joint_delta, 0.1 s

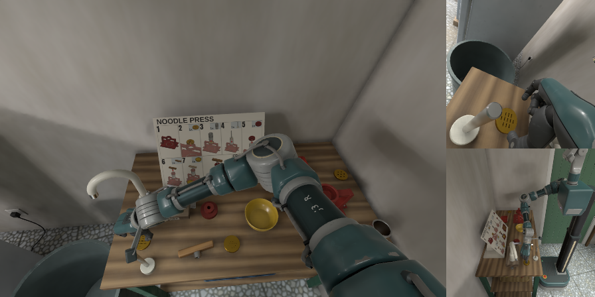R joints 72 -2 -116 86 49 -32 36, 369 259 870, -1 0 -100, 22 98 -1, 41, tips 15 8 118, 15 86 118, 6 43 75, -10 40 66, -21 39 60. Torso joints 824. Base. Camera 133 -6 1544, 66 -5 -75, -7 -100 0

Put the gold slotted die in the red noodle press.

R453491509447522523408501t499500500i500500501m500500500r500500500l500500500 B500500500
